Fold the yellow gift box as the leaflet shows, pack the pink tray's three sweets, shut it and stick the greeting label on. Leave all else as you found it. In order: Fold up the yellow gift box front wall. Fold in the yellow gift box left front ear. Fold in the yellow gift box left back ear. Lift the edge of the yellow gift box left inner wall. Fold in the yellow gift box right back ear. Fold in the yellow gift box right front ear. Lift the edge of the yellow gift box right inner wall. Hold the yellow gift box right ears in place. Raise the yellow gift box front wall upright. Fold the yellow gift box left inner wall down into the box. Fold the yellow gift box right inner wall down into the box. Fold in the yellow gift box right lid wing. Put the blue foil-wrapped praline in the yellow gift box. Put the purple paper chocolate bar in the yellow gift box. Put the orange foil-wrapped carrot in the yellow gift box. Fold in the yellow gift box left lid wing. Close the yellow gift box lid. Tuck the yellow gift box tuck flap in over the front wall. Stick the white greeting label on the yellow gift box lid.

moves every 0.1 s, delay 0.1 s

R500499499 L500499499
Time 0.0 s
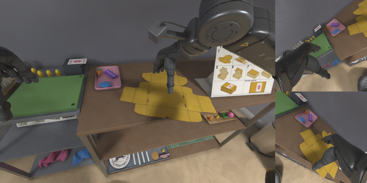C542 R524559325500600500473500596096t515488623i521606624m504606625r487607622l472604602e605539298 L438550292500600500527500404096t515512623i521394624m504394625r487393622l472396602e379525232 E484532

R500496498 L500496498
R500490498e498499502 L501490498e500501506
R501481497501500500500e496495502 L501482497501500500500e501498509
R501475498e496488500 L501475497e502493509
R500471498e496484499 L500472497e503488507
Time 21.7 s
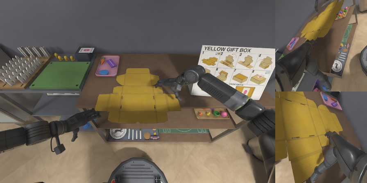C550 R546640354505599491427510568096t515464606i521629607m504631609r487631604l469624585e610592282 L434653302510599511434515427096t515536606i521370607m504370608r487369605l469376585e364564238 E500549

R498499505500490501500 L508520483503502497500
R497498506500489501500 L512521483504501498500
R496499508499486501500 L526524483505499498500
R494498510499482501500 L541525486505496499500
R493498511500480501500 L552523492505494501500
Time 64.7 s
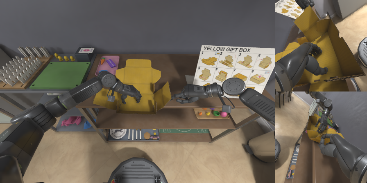C550 R556625329476597508408475530000t533578595i528609621m505540564r490538558l478537555e630585253 L490645342501600501401501486064t515491624i520413626m504412625r488411622l473409609e407599291 E500549

R492464515500496501500
R500477532502497508500e489506522
R501492548503497514500i501502500e481516527
R499502554504497516500i501500500
R498505541503498512500i500499500
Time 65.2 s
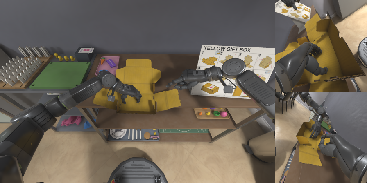C550 R553612343466594508409465523000t533578595i529612621m505540564r490538558l478537555e624587266 L490644342501600501401501486064t515492624i520413626m504412625r488411622l473409609e407599291 E500549

R498503519502500506500 L496513498
R499500504
R499500500
hold
Rt501501500i500501500
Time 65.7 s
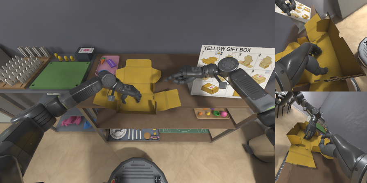C550 R552614350458590510412457522000t533578595i529610621m505540564r490538558l478537555e618592272 L490644342501600501401501486064t515492624i520413626m504412625r488411622l473409609e407599291 E500549

Rt508505499i500509496m500498512r500498503
Rt517511495i499518490m500512545r500500527l500498509
Rt520517488i498527481m499563561r497533559l495512539
Rt515521481i498521484m499608529r493591547l485554547
Rt508516482m499594497r493603513l479581523
Rt500509489i499506493m500549480r496569485l486572492
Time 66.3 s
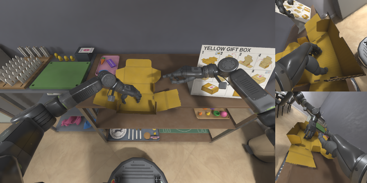C550 R552614350459590510412457522008t556595585i527637604m505598628r487569619l474549595e618592272 L490644342501600501401501486064t515492624i520413626m504412625r488411622l473409609e407599291 E500549

Rt498503497i500504495m500513490
Rm500508493r500509491l501512490
R496501501497500501500m500506494r500507493l500504495
R489505503490501503500t499500501m500505495l500502498
R482508504484502506500t499500500
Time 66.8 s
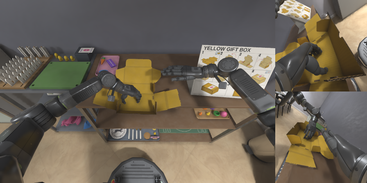C550 R552614350458590509412457522028t556604574i527643597m504651604r483642600l460623586e618592272 L490644342501600501401501486064t515492624i520413626m504412625r488411622l473409609e407599291 E500549

R478510505482502507500t501500500l500499500
R478510504482503508500l500500499
R478510504482503508500t501500500l500499500
R479511503481503507500l500502497
R478511503481502507500
